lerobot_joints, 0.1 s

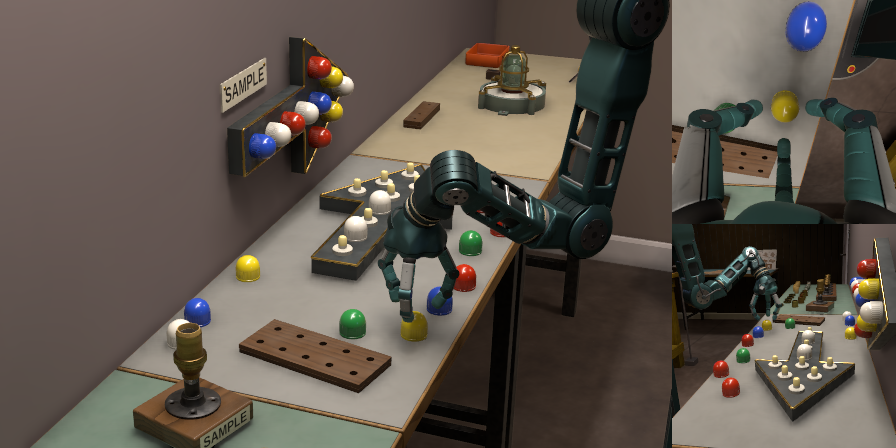R joints -45 2 123 -40 -107 -125, 341 166 59, 0 0 -100, -88 47 0, 59, tips 0 -37 152, 33 19 152, -33 19 152. Torso joints 694. Base. Camera -32 1691 887, 29 -87 -41, -95 -31 0
{"j1.pos": -45.1, "j2.pos": 2.2, "j3.pos": 122.8, "j4.pos": -40.1, "j5.pos": -107.0, "j6.pos": -125.0, "grip.pos": 40, "thumb_x.pos": 0.0, "thumb_y.pos": -37.4, "thumb_z.pos": 152.3, "index_x.pos": 32.7, "index_y.pos": 18.9, "index_z.pos": 152.4, "middle_x.pos": -32.7, "middle_y.pos": 18.9, "middle_z.pos": 152.2, "t1.pos": 694.1, "forward.pos": 0.0, "left.pos": 0.0, "turn_left.pos": 0.0}

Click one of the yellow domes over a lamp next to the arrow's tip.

{"j1.pos": -45.0, "j2.pos": 0.4, "j3.pos": 119.9, "j4.pos": -39.2, "j5.pos": -103.3, "j6.pos": -122.0, "grip.pos": 34, "thumb_x.pos": 0.0, "thumb_y.pos": -33.3, "thumb_z.pos": 152.3, "index_x.pos": 29.1, "index_y.pos": 17.1, "index_z.pos": 152.3, "middle_x.pos": -29.1, "middle_y.pos": 17.1, "middle_z.pos": 152.2, "t1.pos": 694.1, "forward.pos": 0.0, "left.pos": 0.0, "turn_left.pos": 0.0}
